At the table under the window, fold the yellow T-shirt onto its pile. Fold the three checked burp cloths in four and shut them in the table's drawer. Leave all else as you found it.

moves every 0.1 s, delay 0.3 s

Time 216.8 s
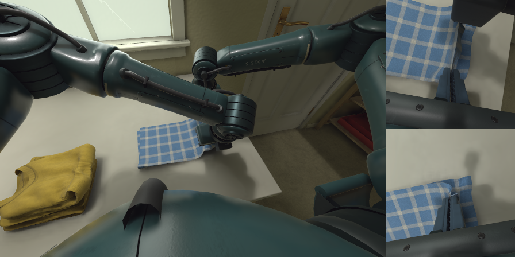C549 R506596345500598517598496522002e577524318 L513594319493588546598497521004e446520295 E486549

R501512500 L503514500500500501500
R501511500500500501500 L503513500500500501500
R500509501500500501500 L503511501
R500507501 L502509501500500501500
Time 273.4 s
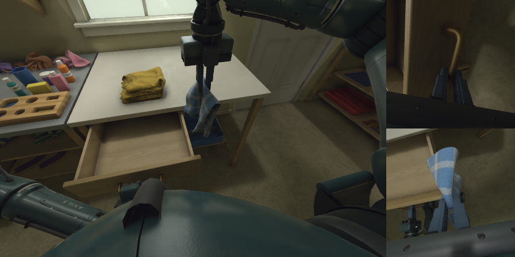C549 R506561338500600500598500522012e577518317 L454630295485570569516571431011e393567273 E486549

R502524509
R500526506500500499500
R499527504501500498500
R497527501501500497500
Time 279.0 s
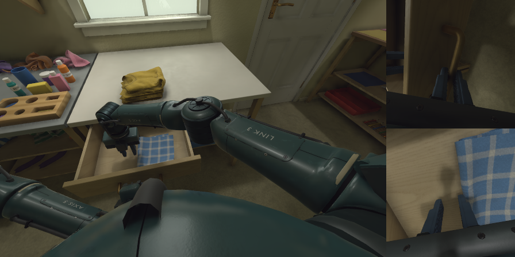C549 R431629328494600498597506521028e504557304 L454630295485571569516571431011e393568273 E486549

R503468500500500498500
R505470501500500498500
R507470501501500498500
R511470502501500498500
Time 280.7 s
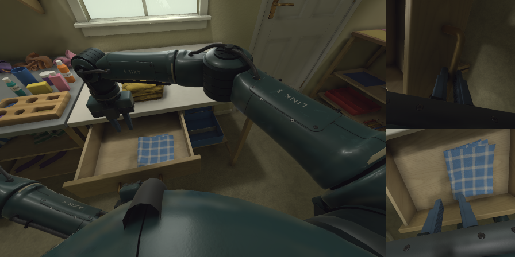C549 R440595330500600499598500522028e514536314 L454630295485571569516571431011e393567273 E486549

R527484499500484499500 L494497521
R527483499500483500500 L494497521
R526484498500483500500 L494497521
R526484498500483500500 L494497521
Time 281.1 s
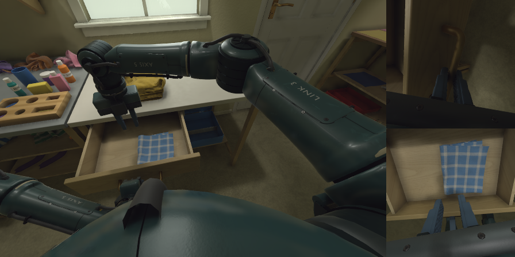C549 R449589330500600500592499540028e524533318 L453630300486572568516570430011e391565273 E486549

R527486498500483500500 L495497521
R526486499499483499500 L495497521
R525487499499483499500 L495497522
R525489498500483500500 L495497521
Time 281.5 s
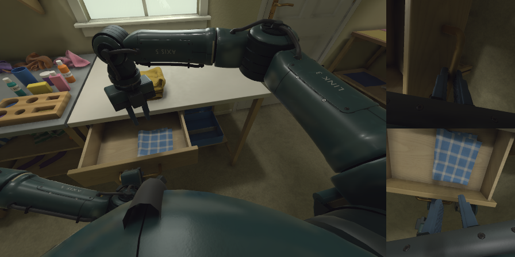C549 R459583329500600501580500559028e533530321 L451630306486572568516570430011e390563273 E486549

R525490498501483500500 L495497521
R525490499501483499500 L495497521
R524490499502484498500 L495497522
R524491499503484498500 L495497521
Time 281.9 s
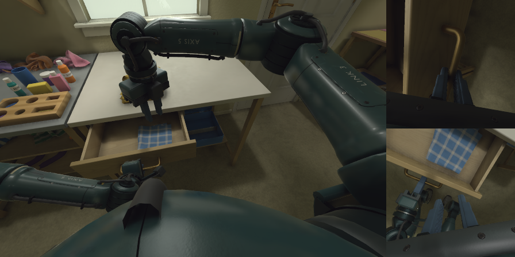C549 R470578329500600501563499578028e544527323 L450630313485572568516570430011e389561274 E486549

R524492499503483498500 L495497521
R524492499503483498500 L495497521
R524491499503483498500 L495497522
R524491499503483498500 L495497521
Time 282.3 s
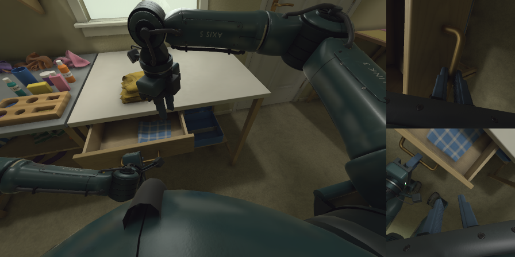C549 R480573328501600505542495591028e554525323 L448630321485572568516570430011e389559274 E486549

R523492499502483498500 L495497521
R523492499502483498500 L495497521
R523492499503484498500 L495497521
R522493499503484498500 L495497521
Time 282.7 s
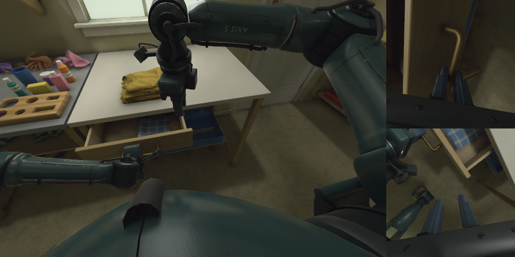C549 R491570327502599510518490598028e564524322 L446630328485572568516570430011e389557275 E486549

R522493499503483498500 L495497521
R522493498503483498500 L495497521
R522494498503483498500 L495497521
R521495499503483498500 L495496521
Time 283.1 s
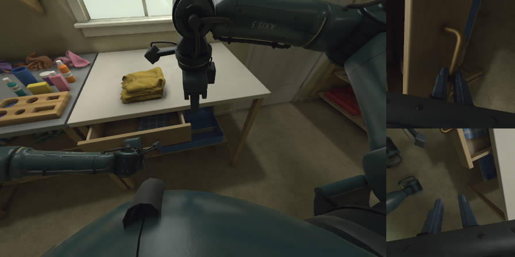C549 R500567327502599515493485599028e573523319 L445630335485572568516570430011e390556276 E486549

R521495499503484498500 L496496521
R521495498502484498500 L496496521
R520496498502483498500 L496496521
R520497498503483498500 L496496521
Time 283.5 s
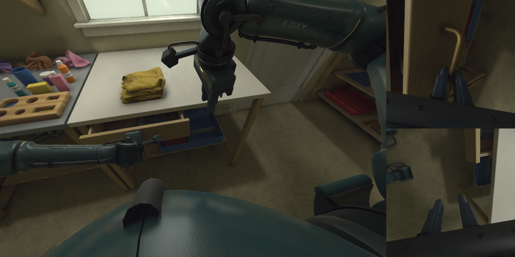C549 R509564326500598520468481593028e583523316 L443630343485572568516570430011e391556277 E486549

R519497498503484499500 L496496520
R517498499502486499500 L496496519
R513499499502489499500 L497496516
R509500499501492499500 L498496512
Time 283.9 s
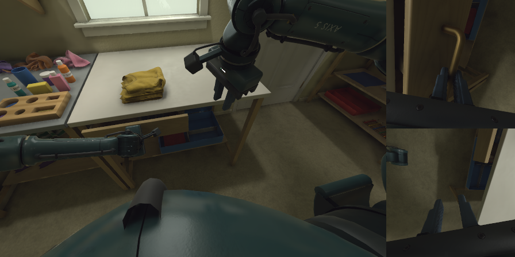C549 R518562325497597524446479581028e592524311 L442630350485572568516570430011e392555278 E486549

R506500499501495499500 L499496508
L499496506
R501500500500499500500
hold
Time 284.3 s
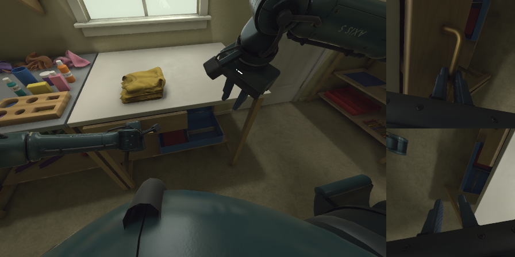C549 R523562325495596526433477571028e600526306 L440630355485572568516570430011e394555280 E486549

hold
L500496504
L500496505
L499496506
L499496507
L499496508
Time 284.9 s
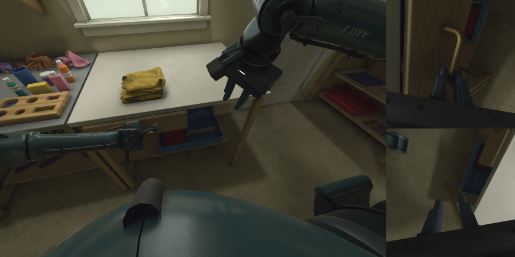C549 R523562325494596526433477570028e600526306 L440630355485572568516570430011e394555280 E486549

L499496508
L499496508
L499496508502501502500
L499496508
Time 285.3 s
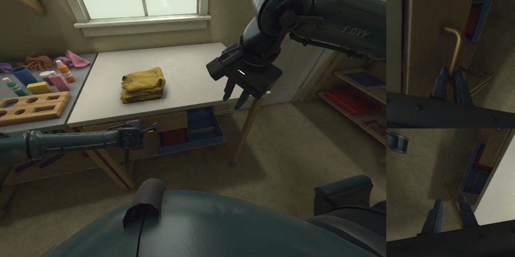C549 R523562325494596526433477571028e600526306 L440629356485572568516570430011e394555280 E486549

L499496507
L499496507
L499496507
L499496507
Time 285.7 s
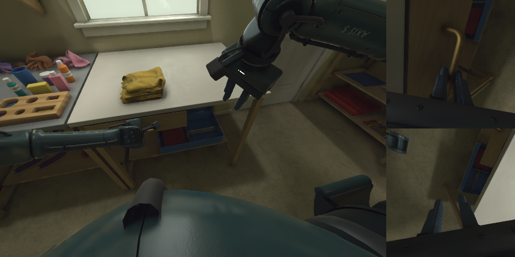C549 R523562325495596526433477571028e600526306 L440629358484571569515570431011e395555281 E486549

L499496507502501501500
L499496507
L499496507
L499496508
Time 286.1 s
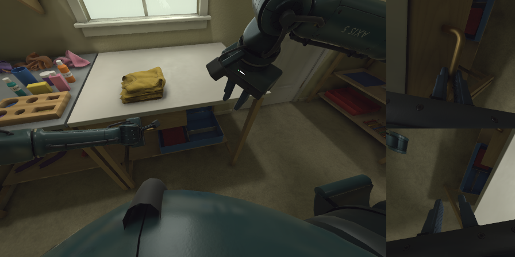C549 R523562325494596526433477571028e600526306 L439629360484571569515570431011e396556281 E486549

hold
R500500501 L499496509
hold
L500500500500500500500
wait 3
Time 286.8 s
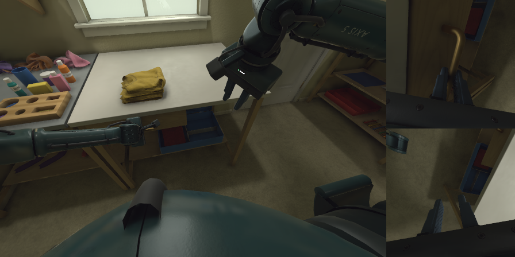C549 R523562325494596526433477571028e600526306 L439629360484571569515570431011e396556281 E486549

hold
hold
L500500501500500500516
hold
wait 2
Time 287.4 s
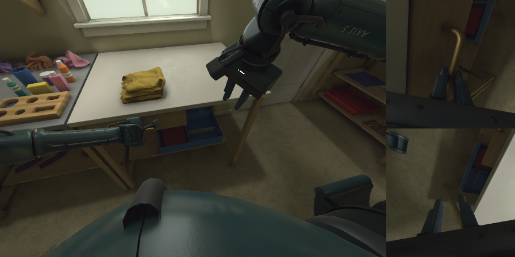C549 R523562325494596526433477571028e600526306 L439629360484571569516570431011e396556281 E486549

hold
hold
hold
hold
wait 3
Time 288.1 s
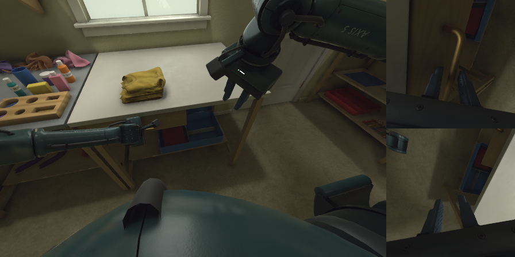C549 R523562325494596526433477571028e600526306 L439629360484571569516570431027e396556281 E486549

L500500499
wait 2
L501493493
L503485485
R500500499 L505476477500499499500
L505471472499498497500
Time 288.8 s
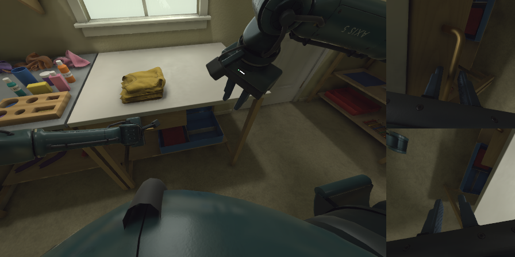C549 R523562325494596526433477571028e600526306 L439629360484571569516570431027e396556281 E486549

L504466469497495495500e484480490
L503465468495493493500e485478490
L503465468494492493500
L501465468494492492500
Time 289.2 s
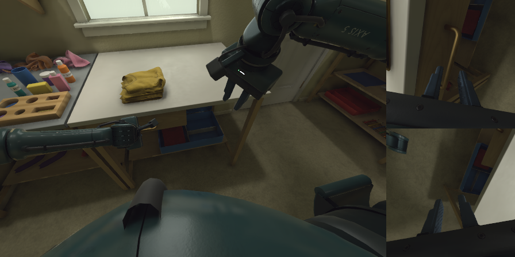C549 R523562324494596526433477571028e600526306 L441619349485572568519569430027e390552278 E486549

L501467470495492492500
L500470473495492492500
L500473476496490492500
L499475477497487492500
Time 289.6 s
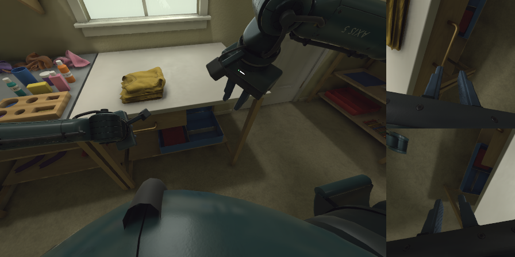C549 R523562324494596526433477571028e600526306 L442602334487579559536560428027e382542271 E486549

L499476478497485492500
L499477479497485492500e495487494
L499478480497486492500
L500478480497486492500
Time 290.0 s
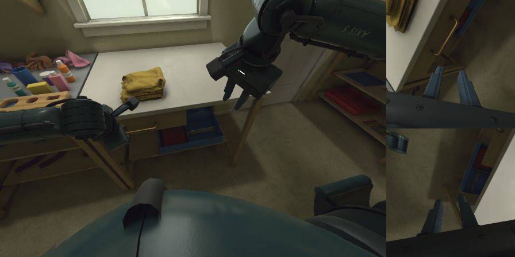C549 R523562324494596526433477571028e600526306 L441592325487583554552552432027e380538268 E486549

L499479481498485492500
L499480481498485492500
L499481482498486492500
L499482483497486492500
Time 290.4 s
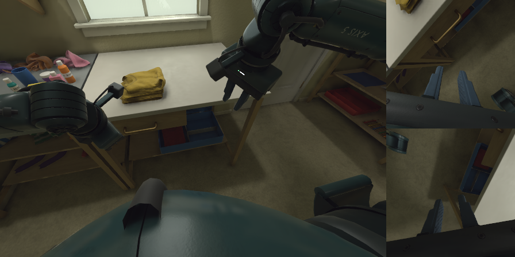C549 R523562324494596526433477571028e600526306 L441583316486587547571542444027e378534266 E486549

L499483485497485492500
L499484485497485492500
L498486486498486492500
L498488488498486492500
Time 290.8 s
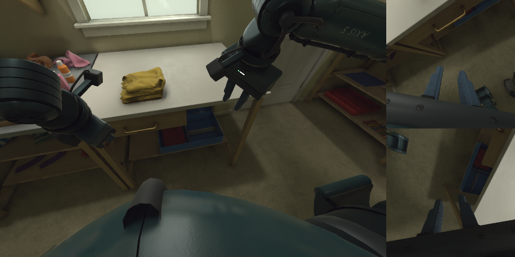C549 R523562324494596526433477571028e600526306 L440575309487590542586531459027e376531263 E486549

L498490490498487492500
L498492493498489493500
L498495495498491495500
L499497497499494497500
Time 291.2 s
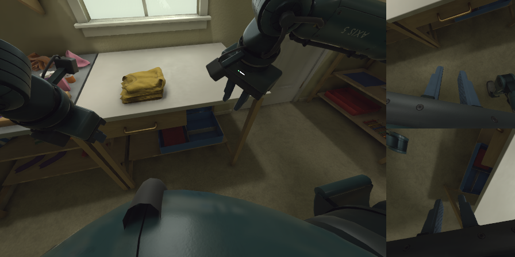C549 R523562324494596526433477571028e600526306 L440569303490593536596519478027e375529260 E486549

L500499498
L500500499500499500500
hold
hold
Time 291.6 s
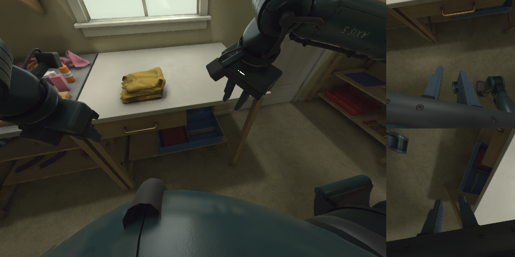C549 R523562324494596526433477571028e600526306 L439567301492594533599512489027e373528258 E486549

E502499
E517496
E545489
E579480
E610472
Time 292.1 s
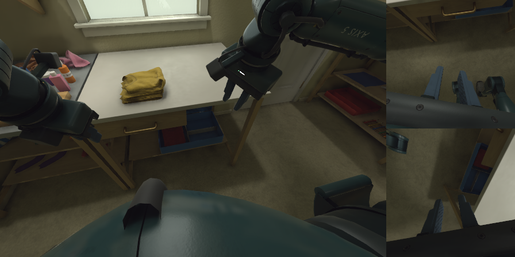C549 R523562324495596526433477571028e600526306 L439568301492594533599512489027e374528258 E486549

E632467
E640465
E634467
E613472
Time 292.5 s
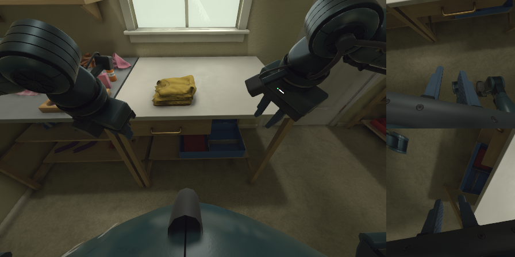C545 R548564313501596526454477586028e617528276 L460569313501594534592512463027e386530289 E502545

E580480
hold
hold
hold
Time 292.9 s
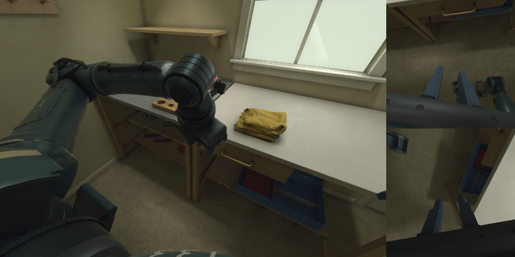C537 R586567272515596521507477597028e624531202 L512572318519594528558512419027e436533338 E534537

hold
hold
hold
hold
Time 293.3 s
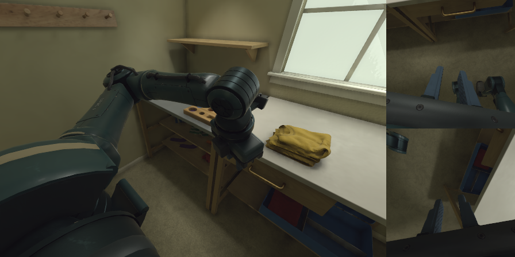C535 R592568257518596519522477595028e619532183 L526573315524594525545512412027e454534346 E543534

E494502
E473507
E442515
E407523
E380530
E363534
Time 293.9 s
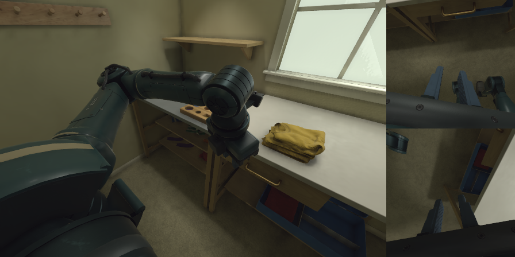C536 R590568262517596520517477596028e621532190 L522573316522594526550512414027e448534343 E540535

E361534
E373531
E400525
E435516
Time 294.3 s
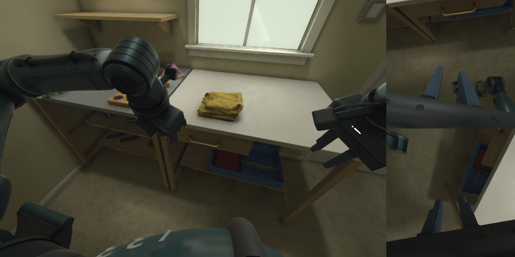C543 R562565303506596526469477592028e624529254 L476570318507594534585512448027e398531307 E511542

hold
hold
hold
hold
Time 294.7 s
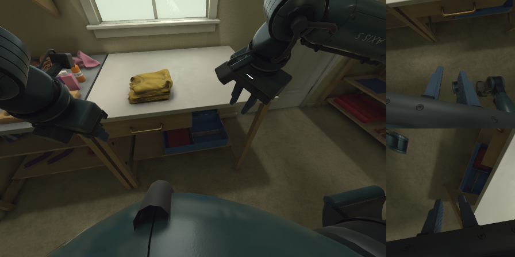C549 R526562324495596526435477572028e602526303 L441568302493594534598512486027e374529261 E488548

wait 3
B501501501
B502503502
B504506503
B507508504
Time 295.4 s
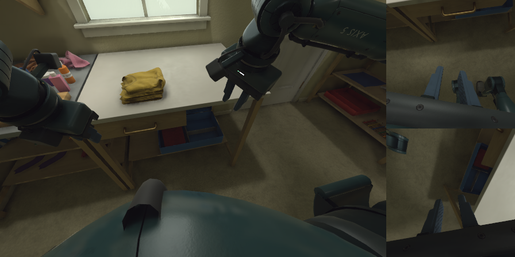C549 R523562324494596526433477570028e600526306 L439568301492594533599512489027e373528258 E486548

B510511505
B512513507
B513516508
B515518509
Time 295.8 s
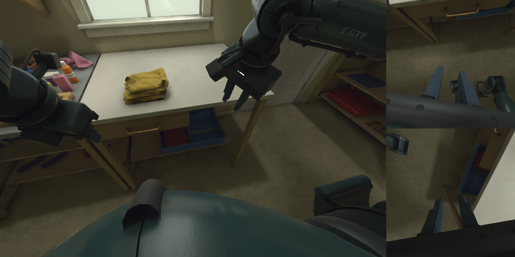C549 R523562325494596526433477570028e601526306 L439568301492594533599512489027e374528258 E486548

B517520510
B519522512
B521525513
B522527514
